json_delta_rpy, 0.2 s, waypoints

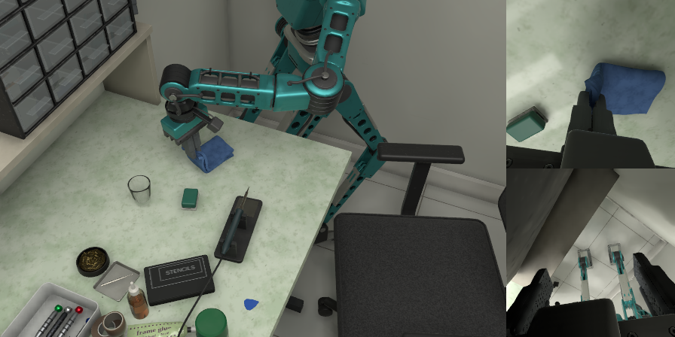R 519 3 1032, 0 0 -100, 0 -100 0, 94. L 475 346 818, -10 -4 -99, -91 -41 11, 6. Camera 666 1241 1710, -24 -64 -73, -93 36 -1

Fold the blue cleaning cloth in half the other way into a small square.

{"right": {"position": {"x": 0.2, "y": 0.0, "z": -0.3}}, "left": {"position": {"x": -36.3, "y": -17.4, "z": 1.4}, "rotation": {"roll": 1.3, "pitch": -2.9, "yaw": -0.1}, "grip": 0.00}}
